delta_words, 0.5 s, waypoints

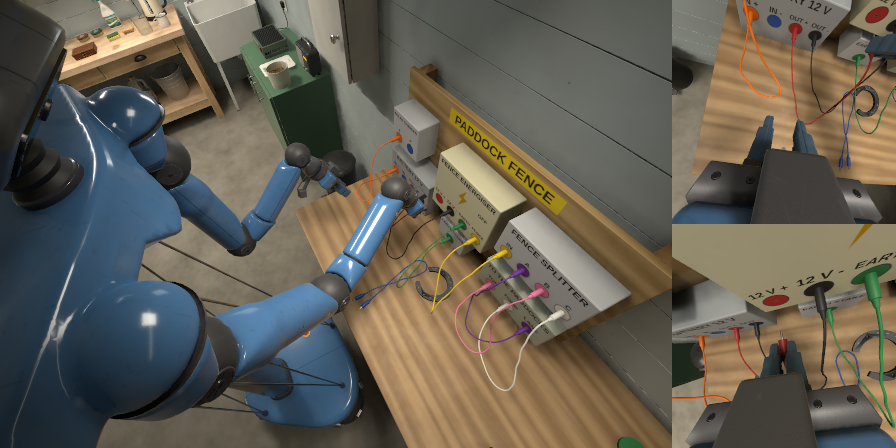R 149 833 594, 39 85 34, 41 17 -90, 11. L -95 800 671, 49 87 9, 42 -14 -90, 30. Base. Camera 1024, -13 83 55, 99 15 0

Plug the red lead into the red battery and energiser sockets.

R right 40 away 18 tipaway 0 close 11 L right 0 B500500500
